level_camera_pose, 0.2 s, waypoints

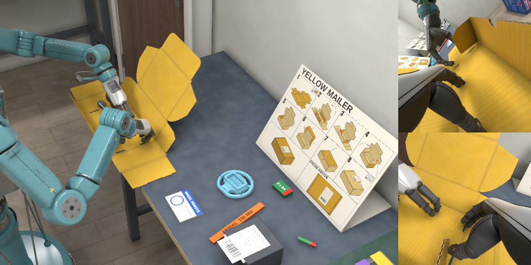R -213 1176 1299, -31 90 32, 87 13 48, 52, tips 16 14 125, 21 80 126, 4 80 125. L -265 1200 1440, 14 99 6, -57 3 82, 96, tips 15 13 123, 21 -101 125, 5 -106 125. Base. Camera 1214, 0 66 75, 100 0 0
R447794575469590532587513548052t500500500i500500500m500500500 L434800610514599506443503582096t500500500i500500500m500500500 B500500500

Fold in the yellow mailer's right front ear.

R453794568467583545587508549052t501500500i500501500 L433803610512599506443502582087t501487504i502509502m500505501
